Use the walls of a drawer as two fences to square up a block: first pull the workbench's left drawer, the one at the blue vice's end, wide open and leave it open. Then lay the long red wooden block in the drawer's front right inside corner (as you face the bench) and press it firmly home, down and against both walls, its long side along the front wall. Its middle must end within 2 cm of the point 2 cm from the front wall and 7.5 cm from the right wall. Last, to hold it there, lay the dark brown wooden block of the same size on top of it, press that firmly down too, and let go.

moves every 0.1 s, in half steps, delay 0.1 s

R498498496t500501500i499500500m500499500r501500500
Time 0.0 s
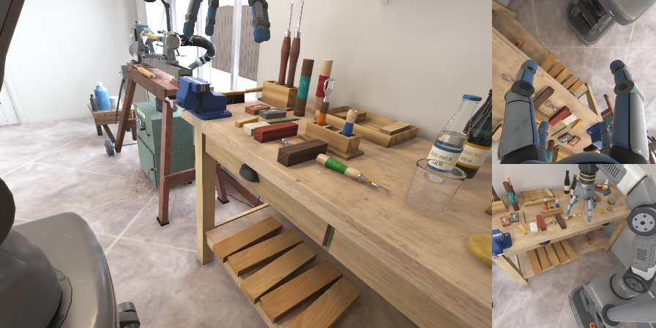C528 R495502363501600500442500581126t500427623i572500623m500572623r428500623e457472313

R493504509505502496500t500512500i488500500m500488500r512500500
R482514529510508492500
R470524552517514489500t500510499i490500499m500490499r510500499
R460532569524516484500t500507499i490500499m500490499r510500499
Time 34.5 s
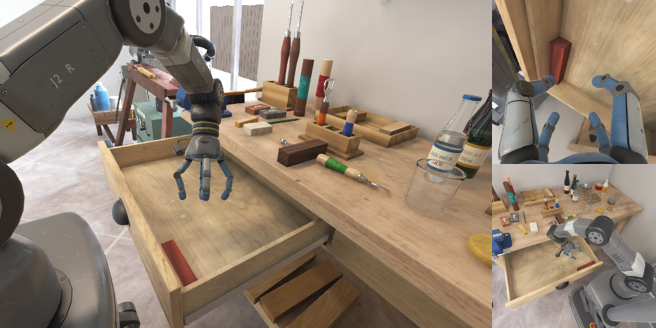C528 R486578365509584446596507526074t500456623i543500623m500543623r457500623e459495341

R538442528510464502500
R538446529510464502500
R541450531510464504500
R544454532510462504500
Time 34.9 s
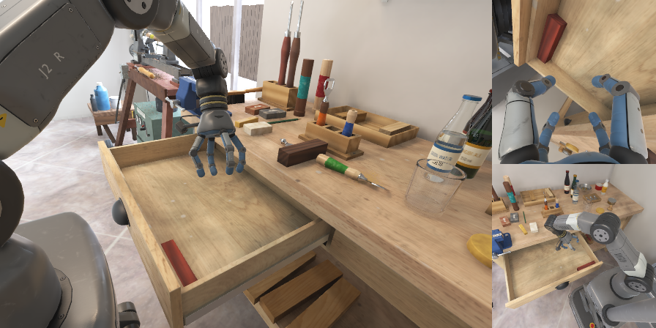C528 R494567372520588456585507552074t500456623i543500623m500543623r457500623e459491338

R548460532512462502500
R549464534512464502500
R551470535510464504500
R553476534510462504500
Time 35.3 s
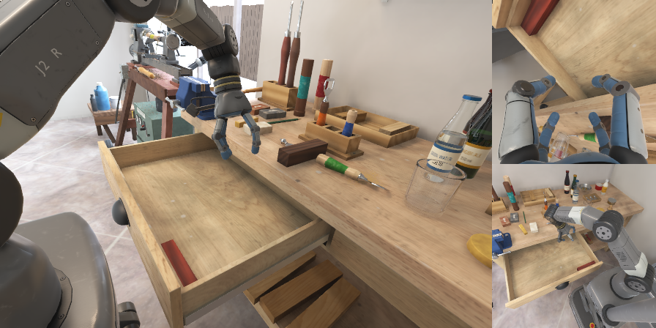C528 R505559380528591470567504574074t500456623i543500623m500543623r457500623e461491337

R553482534512462504500
R553486534512462502500
R556488535510464502500
R553488534510464504500
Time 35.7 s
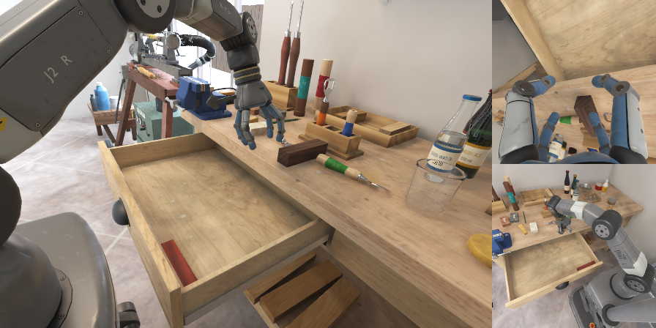C528 R517555388532594485544499590074t500456623i543500623m500543623r457500623e466495337

R549490529510466504500
R541490524509472501500
R526492515506482500500
R514494507504490500500
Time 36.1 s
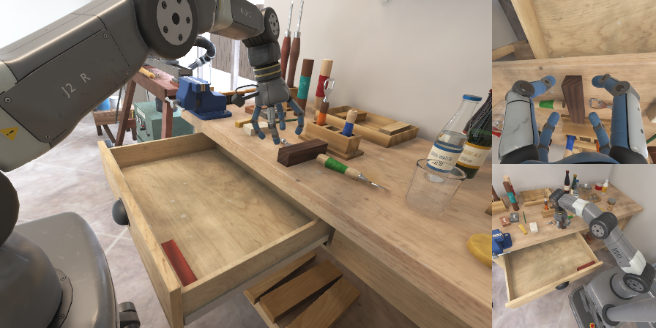C528 R526554394532595497524495597074t500456623i543500623m500543623r457500623e471500338

hold
R501498497
hold
hold
hold
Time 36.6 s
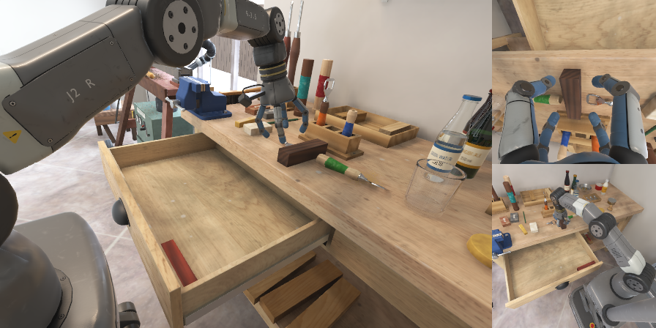C528 R528553395532595500520493598074t500456623i543500623m500543623r457500623e472502338

R514508496501498502500
R527520497503496503500
R532530498504496505500
R527534497
R519534499
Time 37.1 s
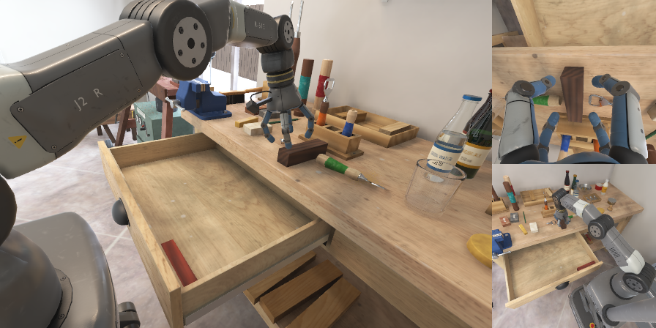C528 R533558395529596503518492598074t500456623i543500623m500543623r457500623e475507339

R511532500
R506528498
R504522498
R503514497
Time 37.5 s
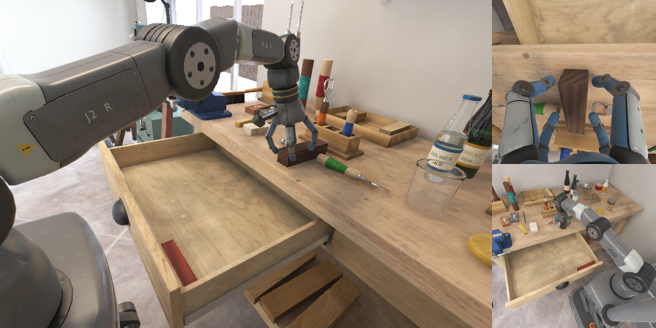C528 R536565395529596503518492598074t500456623i543500623m500543623r457500623e477512340

R501506497
hold
R499498498
hold
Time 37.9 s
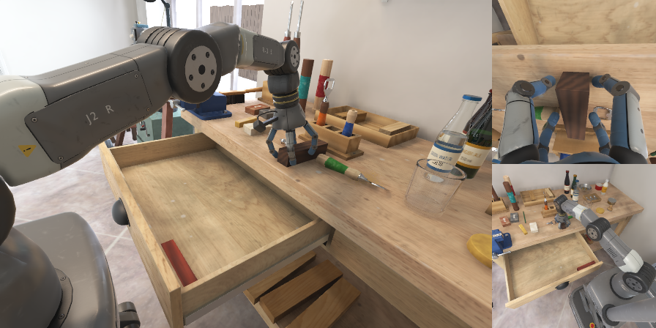C528 R537567396529596503518492598074t500456623i543500623m500543623r457500623e478513340

hold
Rt500506500i494500500m500494500r506500500
Rt500512500i488500500m500488500r512500500
Rt500512500i488500500m500488500r512500500
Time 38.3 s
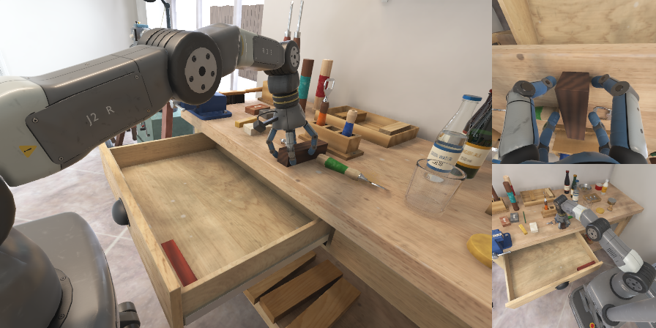C528 R537568396529596503518492598068t500459624i541500623m500541623r459500624e478513340

Rt500512500i488500500m500488500r512500500
Rt500503498i495500498m500494498r505500498
Rt500509496i486500495m500485495r513500495
Rt500515494i477500491m500477491r522500491
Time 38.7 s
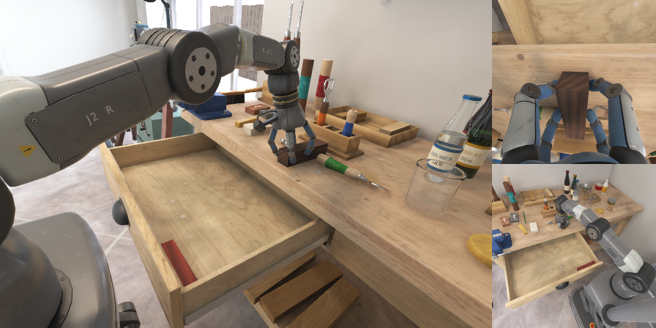C528 R537567396529596503518492598055t500466624i534500624m500535624r467500624e478513340

Ri478500492r521500492
R498494494
R497486493
R494474490
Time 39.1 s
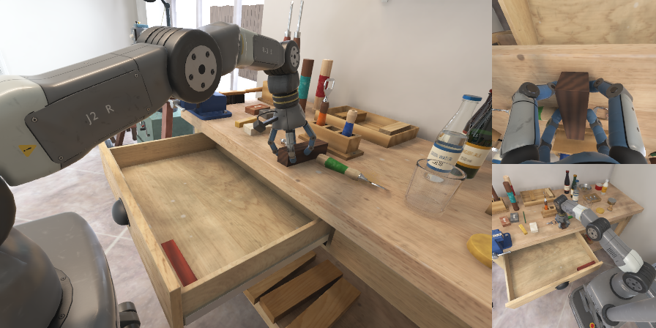C528 R537567395529596503518492598053t500467623i533500623m500533623r468500622e478513340

R490462487502510499500
R484454483502520499500
R472458475500528500500
R460466467500534500500
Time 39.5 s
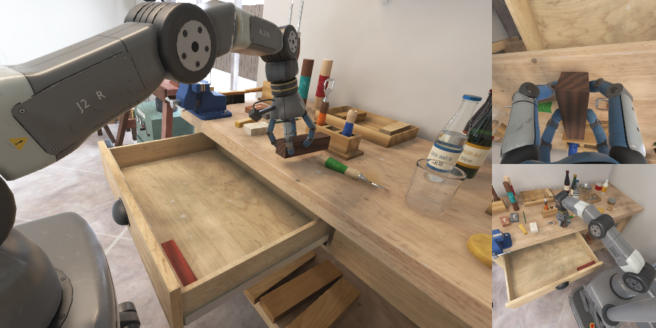C528 R534560393529596501527491596053t500467623i533500623m500533623r468500622e476506338

R451474462500536500500
R445482458500536500500
R441486458500538500500
R441486458500538500500
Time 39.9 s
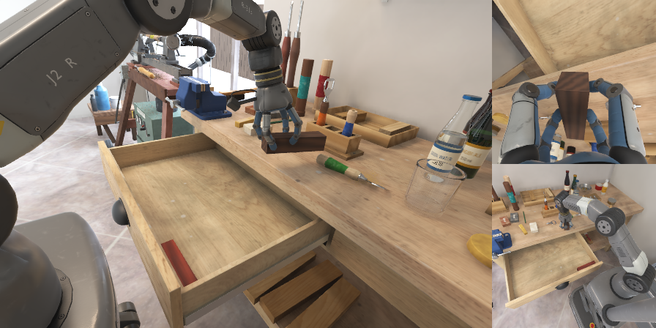C528 R523556385529596493552491585053t500467623i533500623m500533623r468500622e469493334

R441488458498536501500
R441490458498536501500
R441494458500538500500
R443498457500538500500
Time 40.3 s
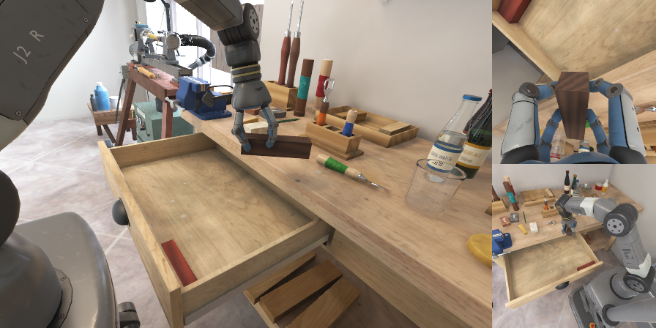C528 R508554375525596484576491564053t500467623i533500623m500533623r468500622e461482327

R444506459498536501500
R444512459498536501500
R444520460500538500500
R445524462500538500500
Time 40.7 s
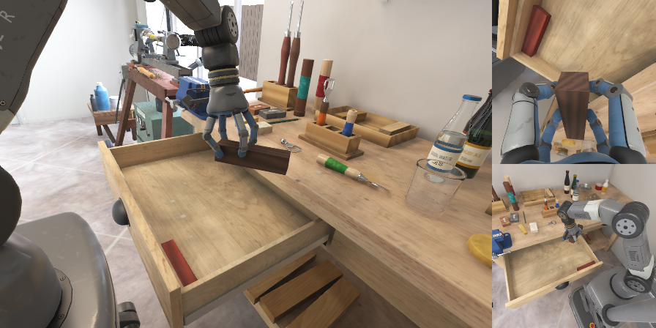C528 R497556368520596479589491545053t500467623i533500623m500533623r468500622e457478324

R448528463500536500500
R450532464500536500500
R452534464500538500500
R453536465500538500500
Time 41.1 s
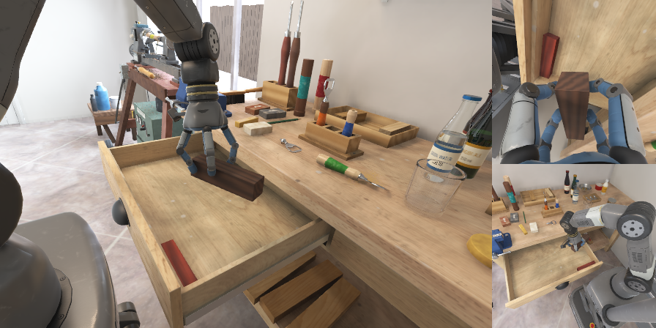C528 R486564360514596474598491518053t500467623i533500623m500533623r468500622e453475321

R456538467500536500500
R461540469500536500500
R469544474500538500500
R480546478500536500500
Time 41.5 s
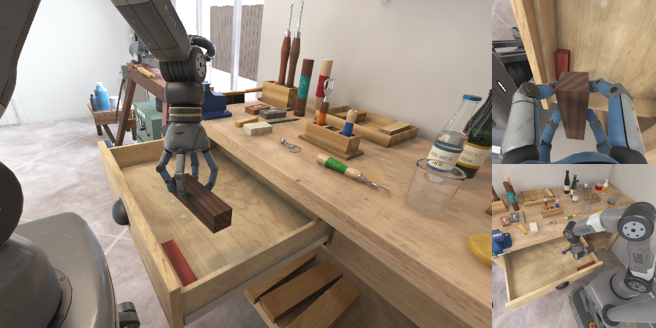C528 R477573354506596472599491490053t500467623i533500623m500533623r468500622e452475321

R489544483500532500500
R493538488500526500500
R496524491500518500500
R498510494500510500500
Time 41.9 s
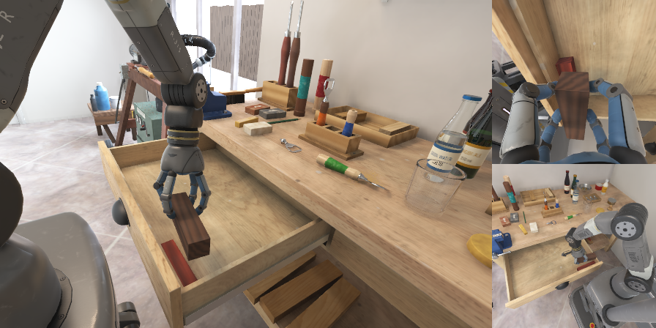C528 R474583351499596471594491468053t500467623i533500623m500533623r468500622e455478325

R498502496
hold
hold
R500510496
R499524492501498497500
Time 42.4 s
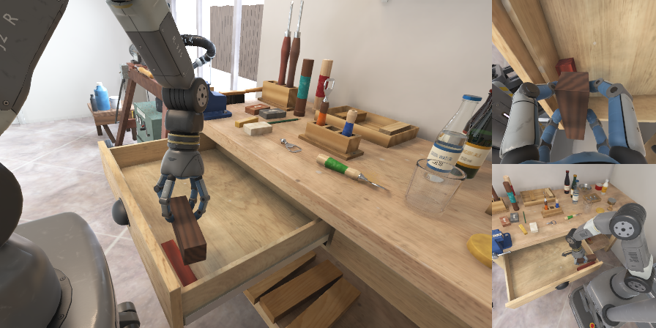C528 R474584351498596471594491466053t500467623i533500623m500533623r468500622e456479326

R498536490503498497500m501478491r519500493
R497542488503498497500
R496542486503498497500
R495534487
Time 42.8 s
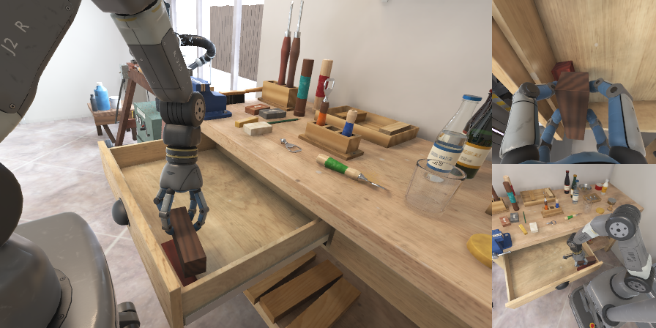C528 R474592349500596472594490467052t500467623i533500623m500533623r468500622e456482329

R495522489501500497500
R496510491m501479492
R497504493
hold
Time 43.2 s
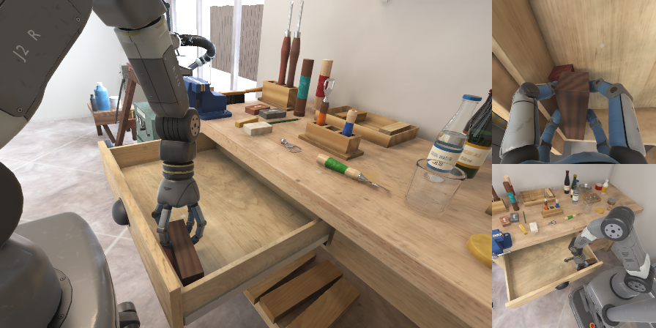C528 R473598348502596473594489467052t500467623i533500623m500533623r468500622e457484331

R499498498
hold
Rm501478492
Rm501478492
R499498498t500510497i484500495m501483495r515500496
R499500498t500504499i494500499m500494499r505500499
R499502498t500499500i501500500m500501500r499500500
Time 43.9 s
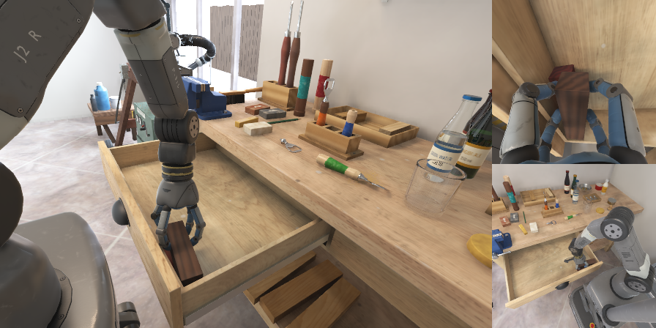C528 R472598347502596473594489467053t500467623i533500623m500533623r468500623e457484331

Rt500497500i503500500m500503500r497500500
hold
R498492496
R498484496
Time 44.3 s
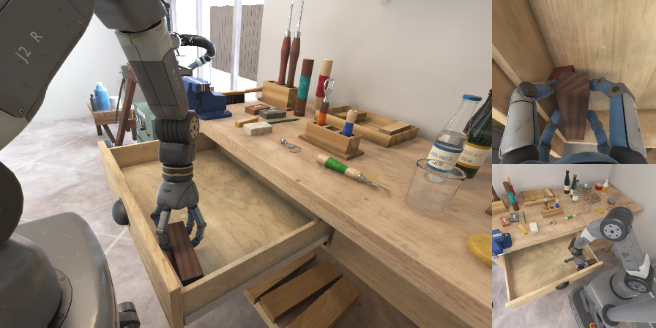C528 R472598348502596473594489467059t500464623i536500623m500536623r466500623e457484332

R499474498r498500500
R499466503r499500500
R498462505
R499466507
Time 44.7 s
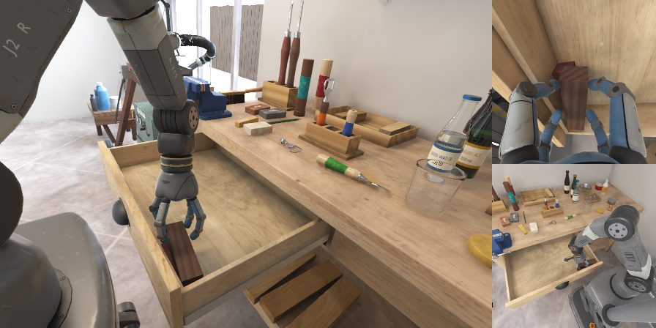C528 R472593348502596473594489467060t500464623i536500623m500537623r464500623e456482329

R500476504i501500500
R500486500t500499500m500501500r499500500
hold
hold
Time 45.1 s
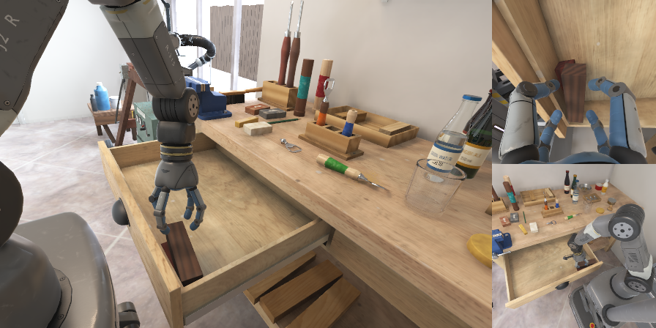C528 R472589349502596473594489467060t500463623i537500623m500537623r464500623e454479327

hold
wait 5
R502500504493502505500t500511500i488500500m500488500r511500500
R502504510485506511500
R504506516478508516500i492500500m500492500r508500500
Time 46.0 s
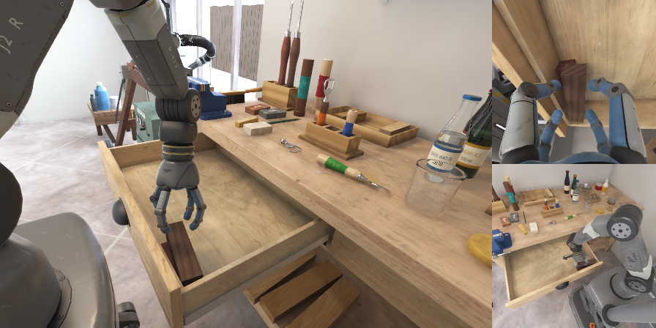C528 R472589350499595469594490466051t500468623i532500623m500533623r468500623e455480328

R506508519474508520500t500504499i493500498m500493498r507500498
R507508521472510521500t500502500i498500500m500497500r503500500
R507508521470510521500t500504499i493500498m500492498r507500498
R505512517472512521500t500501501i500500501m500500501r500500501
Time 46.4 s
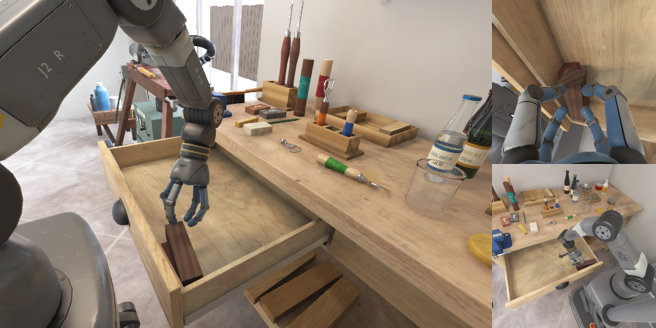C528 R473591354483586452592496461037t500475622i525500622m500525623r475500622e461491337

R505516513473514518500t500504499i493500498m500493498r507500498
R504520505481516512500t500498501i502500501m500502501r498500501
R500524494490516508500t500499501r498500501
R491520484
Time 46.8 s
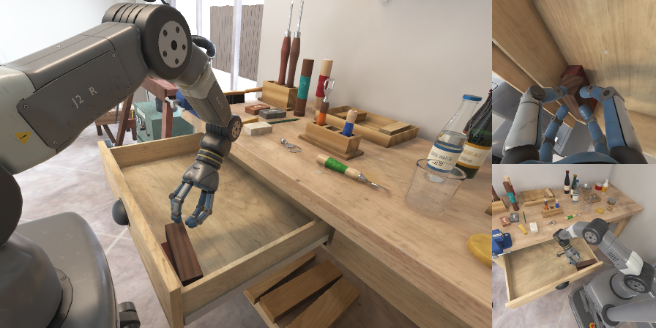C528 R474595356468574441588500452032t500476622i521500622m500521622r478500622e467507344

R487512479500498500500
R482504477500490500500
R479500476500484500500m500501500
R482498477502484499500
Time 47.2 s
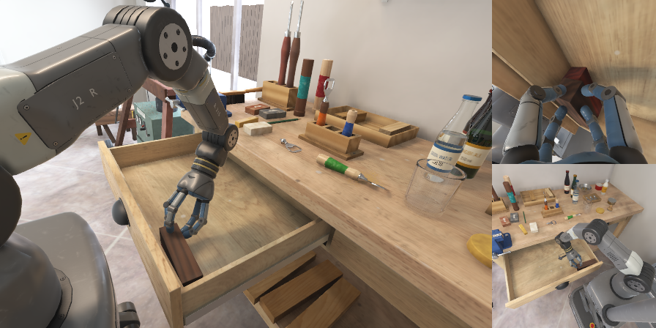C528 R470598351470573439590500456035t500475623i524500623m500524623r476500623e466507344

R486498478502486499500
R500498480500492500500
R506500478
R506504482
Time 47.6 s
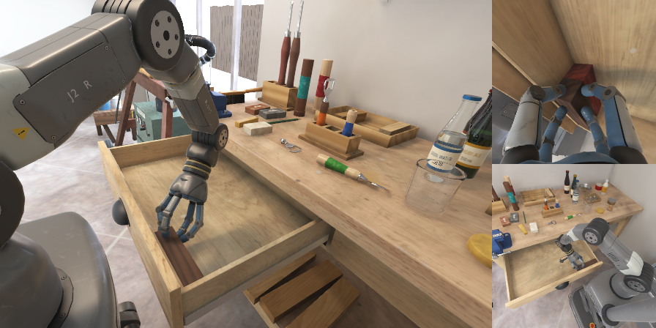C528 R470598349474573437592500462038t500474624i524500623m500525623r476500623e464504344

R503510486t500503499m500499501
R502510488t500505498
Rt500507498i496500499m500497499r505500499
R502508488t500510497i492500497m500491497r511500497
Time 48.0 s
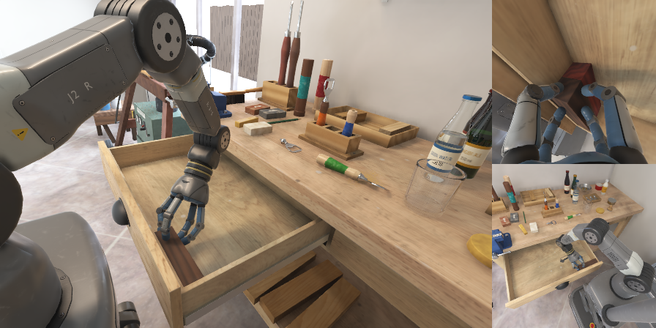C528 R470598348473573437592500461042t500470624i524500623m500525623r473500623e465505344

hold
hold
R497512488m500492497
R496516486
R496516486
